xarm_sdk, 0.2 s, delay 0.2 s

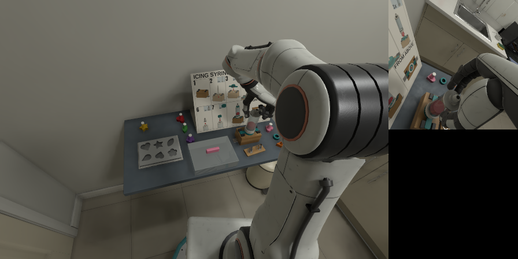R 579 -98 176, -1 0 -100, 8 -100 0, 53, tips 22 29 177, 33 104 179, 9 103 178, -14 57 94, -31 55 85. Base. Head 2 50. Camera 19 159 719, 65 2 -76, 3 -100 0
arm.set_servo_cartesian([578.9, -97.5, 176.0, -179.9, 0.5, 4.5])
arm.set_gripper_position(330)
arm.move_thumb(21.9, 29.4, 176.8)
arm.move_index(33.3, 103.7, 178.6)
arm.move_middle(9.2, 103.4, 178.4)
arm.move_ring(-13.9, 57.0, 94.1)
arm.move_little(-30.5, 55.4, 84.7)
base.move(0.0, 0.0, 0.0)
head.move(1.7, 49.5)

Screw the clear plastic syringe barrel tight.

arm.set_servo_cartesian([579.3, -97.3, 176.7, -179.9, 0.0, 45.3])
arm.move_thumb(21.8, 28.9, 176.8)
arm.move_index(33.2, 103.7, 178.6)
arm.move_middle(9.2, 103.8, 178.3)
arm.move_ring(-14.0, 57.5, 93.7)
arm.move_little(-30.3, 55.4, 84.6)
